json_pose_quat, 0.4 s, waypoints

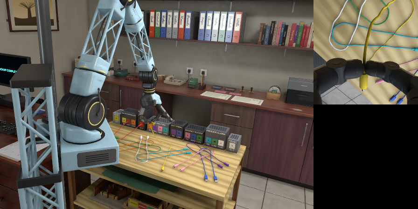R 455 322 1010, 10 1 -100, 99 7 10, 0, tips 0 -15 157, 30 107 169, 0 8 160, -30 109 169. Base. Camera -9 -986 1565, 33 89 -31, 94 -34 4
{"arm": {"position": [0.455, 0.322, 1.010], "rotation": [0.033, 0.679, 0.732, 0.036], "gripper": 0.000, "thumb": [0.000, -0.015, 0.157], "index": [0.030, 0.107, 0.169], "middle": [0.000, 0.008, 0.160], "ring": [-0.030, 0.109, 0.169]}, "base": [0.000, 0.000, 0.000]}

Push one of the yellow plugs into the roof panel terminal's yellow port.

{"arm": {"position": [0.480, 0.355, 1.104], "rotation": [0.022, 0.496, 0.867, 0.041], "thumb": [0.000, -0.012, 0.156], "index": [0.030, 0.108, 0.169], "middle": [0.000, 0.003, 0.158], "ring": [-0.030, 0.115, 0.165]}}
